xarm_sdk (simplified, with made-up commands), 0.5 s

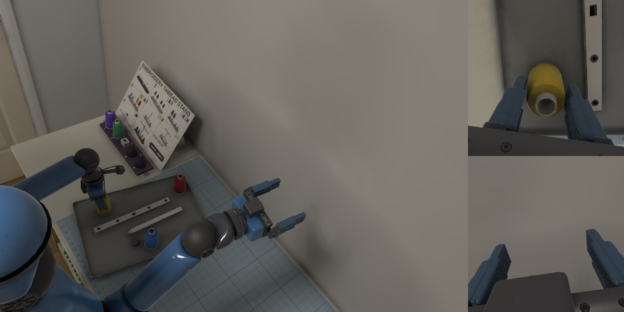R 614 -309 519, 98 -17 9, -17 -99 0, 94. L 372 219 63, 11 -4 -99, -39 -92 0, 46. Base. Camera 111 -554 1198, 52 45 -73, 77 -62 17
right.set_servo_cartesian([613.8, -308.9, 519.2, -1.0, -85.0, 171.2])
right.set_gripper_position(850)
left.set_servo_cartesian([371.8, 219.3, 63.2, -179.9, -6.9, -22.7])
left.set_gripper_position(418)
base.move(0.0, 0.0, 0.0)

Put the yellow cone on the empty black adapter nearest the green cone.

right.set_servo_cartesian([613.7, -308.9, 519.2, -0.9, -85.0, 171.1])
left.set_servo_cartesian([374.3, 221.4, 77.9, -179.9, -6.9, -23.2])
left.set_gripper_position(318)
base.move(0.0, 0.1, 0.0)
